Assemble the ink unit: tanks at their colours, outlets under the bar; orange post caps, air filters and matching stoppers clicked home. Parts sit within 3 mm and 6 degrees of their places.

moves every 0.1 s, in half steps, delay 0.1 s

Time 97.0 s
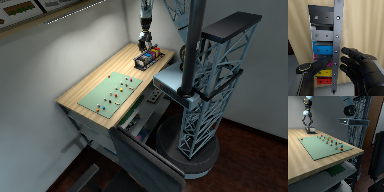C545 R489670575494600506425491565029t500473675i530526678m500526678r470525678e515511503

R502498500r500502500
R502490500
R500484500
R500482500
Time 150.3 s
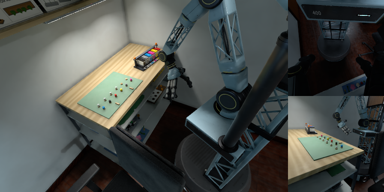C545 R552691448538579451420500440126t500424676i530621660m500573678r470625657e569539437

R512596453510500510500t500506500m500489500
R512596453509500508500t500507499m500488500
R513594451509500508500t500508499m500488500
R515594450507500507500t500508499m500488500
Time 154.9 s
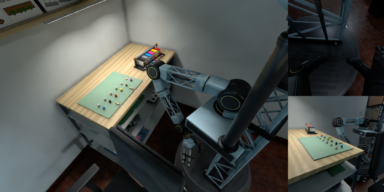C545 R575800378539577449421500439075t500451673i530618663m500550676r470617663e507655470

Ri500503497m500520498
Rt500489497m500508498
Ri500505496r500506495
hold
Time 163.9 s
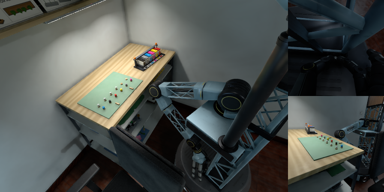C545 R590819359533583456422498438006t500483675i530600674m500513678r470609670e508691459

R495492507
R492490509
R492486513
R491484515
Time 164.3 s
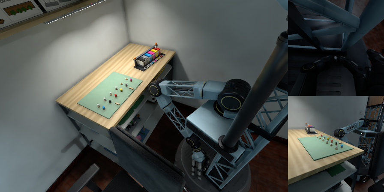C545 R589817361533583455422498438006t500483675i530600674m500513678r470607671e508688461

R492488509
hold
R500500500
hold
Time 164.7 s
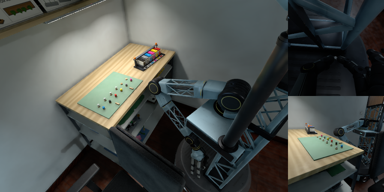C545 R588815363533583455422498438006t500483675i530600674m500513678r470607671e507685462

R500500502
R495494505
R490488510498500500500
R484478522496500497500
R476470532497500495500
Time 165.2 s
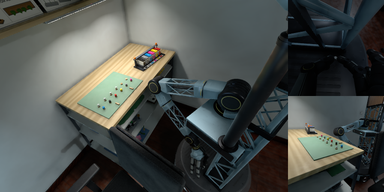C545 R587814364533583455422498438006t500483675i530600674m500513678r470607671e507683463

R463458546497500495500
R458448555495500495500
R456436563495498495500
R457430568
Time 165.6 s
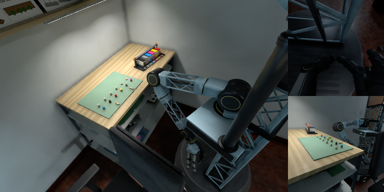C545 R580805373535581453421498438006t500483675i530600674m500513678r470607671e507666468

R461426570
R467424571500500500500
R471422572504498501500
R471420572506498503500
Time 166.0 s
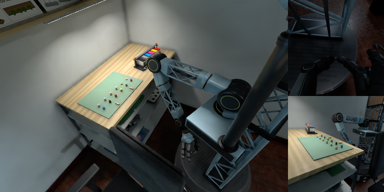C545 R572790387536580452422498438006t500483675i530600674m500513678r470607671e510638473

R473420570506498503500
R475420571506498503500
R473420570506498503500
R473420570506498503500
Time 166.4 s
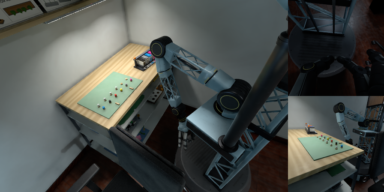C545 R566773402534583456423498437006t500483675i530600674m500513678r470607671e517610472

R475420571504500503500e554376469
R473418568506498503500e556382461
R472418568506498503500e559386456
R474416566506498503500e561392452
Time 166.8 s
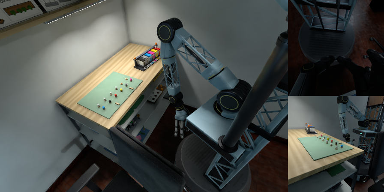C545 R560756417532586459423498436006t500483675i530600674m500513678r470607671e529583466

R474416566507498505500e564398447
R475414562507498505500
R473412560507498505500
R473412560507496505500
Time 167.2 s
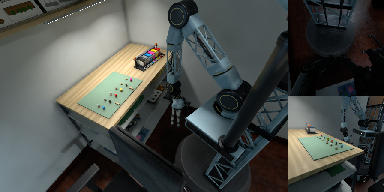C545 R555738430529589464424498435006t500483675i530600674m500513678r470607671e544561456

R475410559509496506500
R474410556509496506500
R475412550507498505500
R478418545507498505500
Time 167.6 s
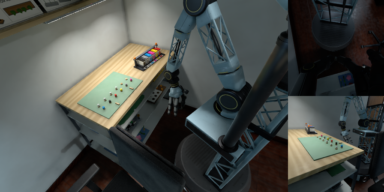C545 R549719443525592470426498433006t500483675i530600674m500513678r470607671e559545443

R481432537507498505500
R485446530505498505500
R488464520504498503500
R494478513
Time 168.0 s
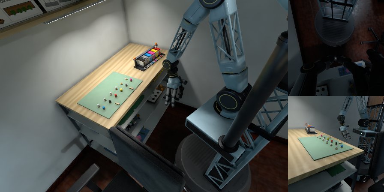C545 R545705451521595475427498432006t500483675i530600674m500513678r470607671e570537432

R497490506
R500498502500500500500
hold
hold
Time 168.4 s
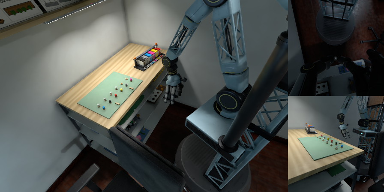C545 R544702452521595476427499431006t500483675i530600674m500513678r470607671e572536430

hold
R500492500e497494495
R500480500e497482495
R500468500e498468498
R500458500e502458498
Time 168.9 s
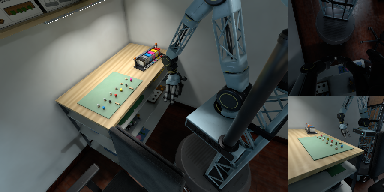C545 R544699452521595476427499431006t500483675i530600674m500513678r470607671e572534430

R500446500e507452493
R500446500e505452493
R500454500e501456496
R500460500e500458500
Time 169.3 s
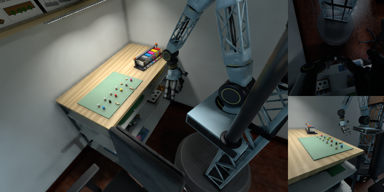C545 R544688452521595476427498431006t500483675i530600674m500513678r470607671e573524428

R500462500e500460502
R500460500e500460502
R500458502e500458500
R500458500e500458500
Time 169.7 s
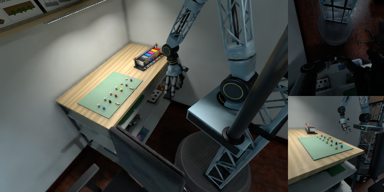C545 R544680452521595476427499431006t500483675i530600674m500513678r470607671e573516428

R500460500e498458502
R500458500e500458500
R500458500e500458500
R502458500e500458500
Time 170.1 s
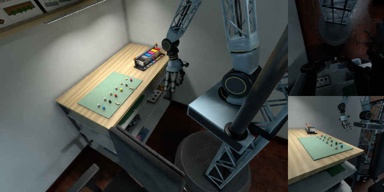C545 R544671452521595476427499431006t500483675i530600674m500513678r470607671e573507428

R500464500e495460505
R500474500e490466510
R500488500e492480509
hold
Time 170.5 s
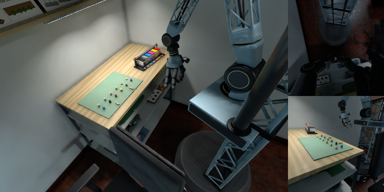C545 R544664452521595476427499431006t500483675i530600674m500513678r470607671e572499429

hold
hold
hold
hold
B507500500
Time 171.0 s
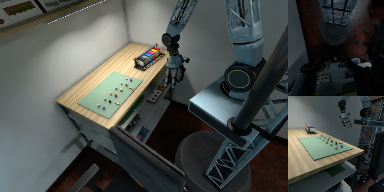C545 R544664452521595476427499431006t500483675i530600674m500513678r470607671e571498430

B521500500
B537500500
B548500501
B551500501
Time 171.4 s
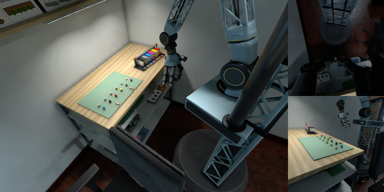C545 R539664459521595476427499431006t500483675i530600674m500513678r470607671e567498436

B546500501
B534500500
B518500500
hold
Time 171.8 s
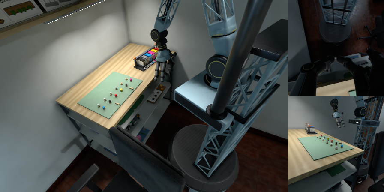C545 R528665474521595476427499431006t500483675i530600674m500513678r470607671e555498451

hold
hold
hold
hold
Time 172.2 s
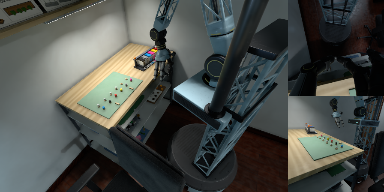C545 R527664474521595476427499431006t500483675i530600674m500513678r470607671e554498452

R492500501502500502500
R479500504503498505500
R460502507507498507500
R441502512508496512500
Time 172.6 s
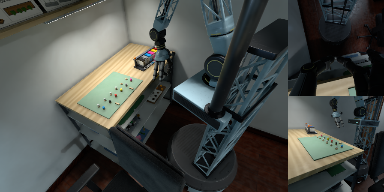C545 R525664475520595477428498431006t500483675i530600674m500513678r470607671e554498452

R418502514511494516500
R403504517515494519500
R393504517515494521500
R389504521514494523500
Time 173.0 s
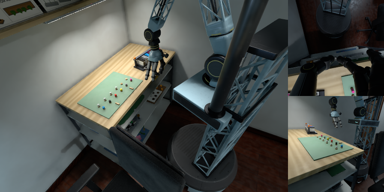C545 R509665478511598485430497428006t500483675i530600674m500513678r470607671e551499451

R391504521516494525500
R391504519516494525500
R389504519516494525500
R391506521516494525500
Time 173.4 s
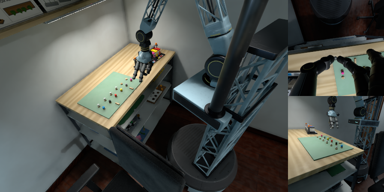C545 R486666482495600496434494425006t500483675i530600674m500513678r470607671e545502452

R391506521513494527500
R391504521513494527500
R391504521513494527500
R389506519513496527500
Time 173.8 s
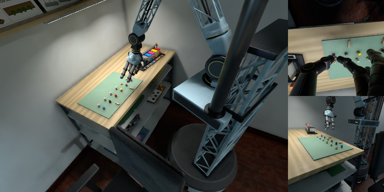C545 R462668487479598505439491421006t500483675i530600674m500513678r470607671e537506455

R390510523513496527500
R394518524514496525500
R402532525512494523500
R410546526508494522500
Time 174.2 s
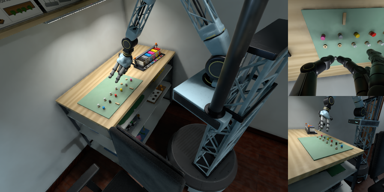C545 R439670492462592513443488419006t500483675i530600674m500513678r470607671e527512457

R430552528507496518500
R451550524506498513500
R469536513504498511500
R484524511
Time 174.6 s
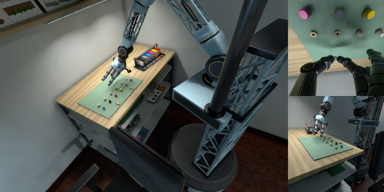C545 R423680497452586516447486416006t500483675i530600674m500513678r470607671e516523465

R495510507
hold
hold
R502500502
